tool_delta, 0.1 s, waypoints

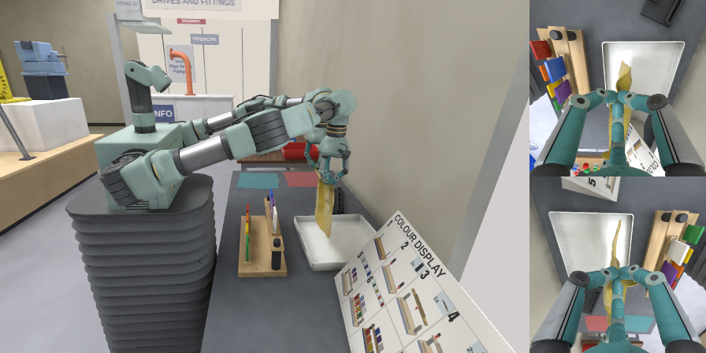R 217 317 773, 0 100 1, -92 -1 39, 2, tips 0 -8 145, 7 5 144, -10 5 143. L 205 320 934, 0 100 0, 82 0 58, 2, tips 0 8 144, 7 -4 143, -10 -6 143. Base. Camera 617, 1 37 93, 100 -1 0

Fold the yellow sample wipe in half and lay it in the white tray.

R496502499500501500502t500514491i481488487m517490489 L504502500500500500498t500486492i484509488m517509489
